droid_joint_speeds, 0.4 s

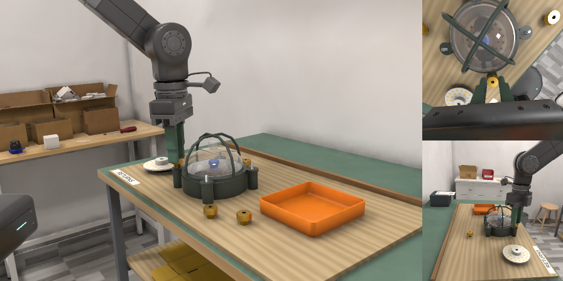R joints -29 34 98 0 48 41, 473 152 79, 0 0 -100, -21 -98 0, 23. Torso joints 413. Camera 616 -608 298, -9 97 -24, 100 8 -5

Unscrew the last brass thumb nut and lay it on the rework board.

[0.00, 0.00, 0.00, 0.00, 0.00, -2.07, 1.00, 0.000]
